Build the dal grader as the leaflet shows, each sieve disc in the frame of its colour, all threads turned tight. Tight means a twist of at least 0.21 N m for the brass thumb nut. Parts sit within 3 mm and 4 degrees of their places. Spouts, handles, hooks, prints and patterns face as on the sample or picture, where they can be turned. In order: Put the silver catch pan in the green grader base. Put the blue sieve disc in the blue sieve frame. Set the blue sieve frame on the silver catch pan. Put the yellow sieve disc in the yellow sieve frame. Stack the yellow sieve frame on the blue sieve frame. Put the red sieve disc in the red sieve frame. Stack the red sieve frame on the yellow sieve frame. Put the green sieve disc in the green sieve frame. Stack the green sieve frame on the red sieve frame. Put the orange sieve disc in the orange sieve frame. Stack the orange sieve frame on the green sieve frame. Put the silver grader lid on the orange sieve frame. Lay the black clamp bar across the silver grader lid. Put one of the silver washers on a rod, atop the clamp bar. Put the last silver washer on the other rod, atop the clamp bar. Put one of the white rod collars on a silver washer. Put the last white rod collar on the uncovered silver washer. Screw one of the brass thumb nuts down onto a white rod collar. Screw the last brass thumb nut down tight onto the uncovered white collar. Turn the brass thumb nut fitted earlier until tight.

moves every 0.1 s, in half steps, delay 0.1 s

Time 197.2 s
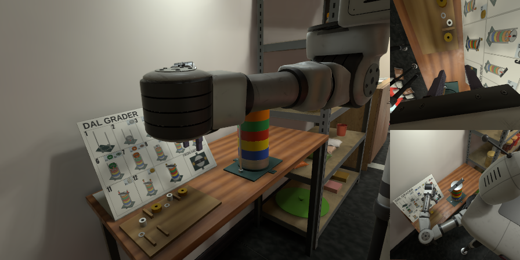C518 R491569411501600501425500566046e495514320

R443560432498494502500
R443558432e535524452
R445558429498496502500e535518454
R450558435498496502500e530518464
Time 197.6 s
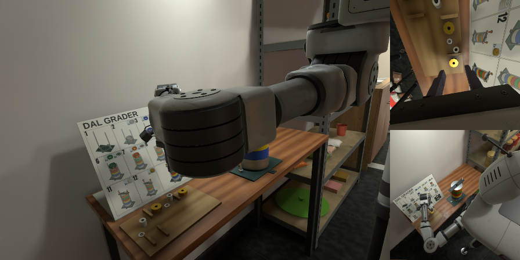C518 R478582396500600501423500563046e502520309

R459558449498496500500
R474548466
R487536483
R495522492
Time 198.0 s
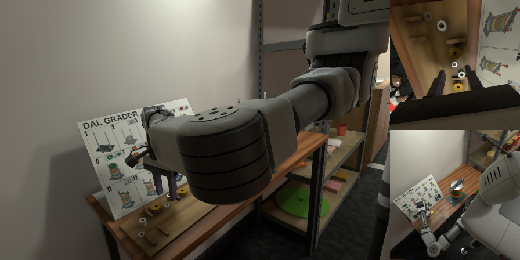C518 R472593388501600500422501562046e506524305

hold
R500502500
hold
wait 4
R500506500500500500476
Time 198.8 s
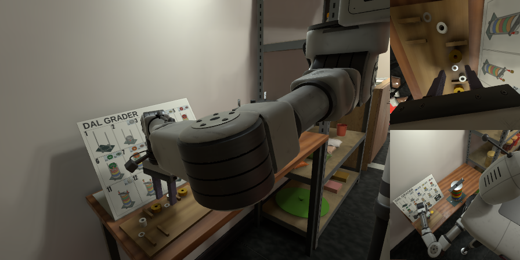C518 R472594388500600500422500562046e506525305

R500512500
R500518500
R500518500
R500514500
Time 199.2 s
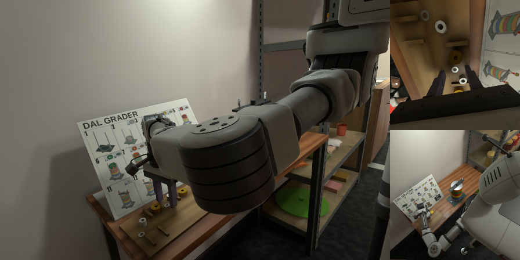C518 R472597388500600500422500562034e506527305

R500510500
R500506500
hold
hold
R500504500500500500487
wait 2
